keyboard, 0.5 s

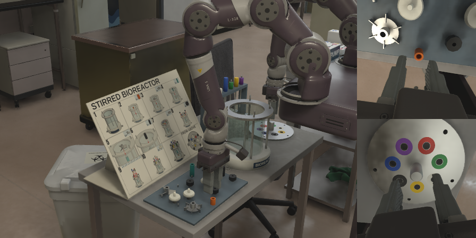R 382 702 1677, 0 100 0, 39 0 92, 45. L 102 710 1141, 0 100 0, 65 0 76, 30. Base. Camera 782, 0 40 92, 100 0 0

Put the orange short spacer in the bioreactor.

L> d4 f20 w3
